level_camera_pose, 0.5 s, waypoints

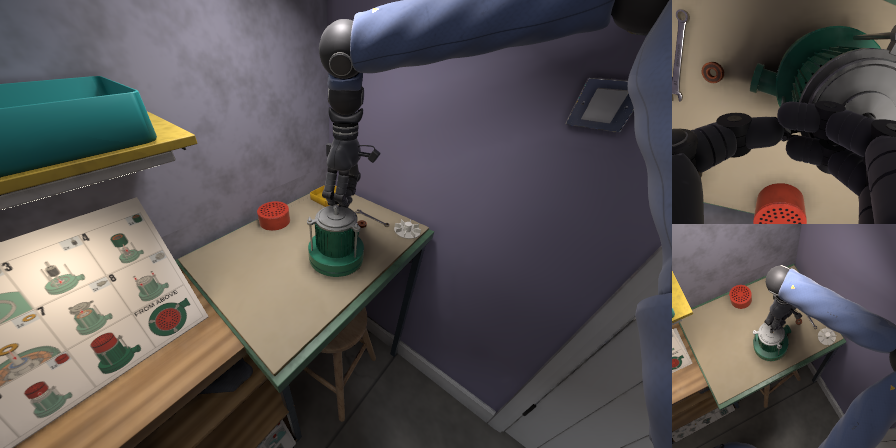R 22 374 609, 0 100 -1, -47 -1 -88, 0, tips 0 -12 158, 15 5 157, -15 13 161. Base. Head -8 36. Camera 536, 0 60 80, 100 0 0
R506594402500600499453499412000t500500500i500500500m500500500 B500500500 E500500

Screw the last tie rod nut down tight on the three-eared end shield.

R504594401500600498401500488000t500507496m500492496
